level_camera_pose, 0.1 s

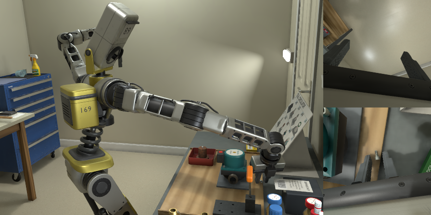R 359 587 1089, -3 89 45, 100 0 7, 24. L -282 211 1870, 0 100 0, -53 0 85, 110. Base. Camera 615, -1 25 97, 100 4 0
R590647522497589545600500507024 L430553717500600500447500585110 B500500500

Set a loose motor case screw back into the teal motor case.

R590647523497589545600500507017
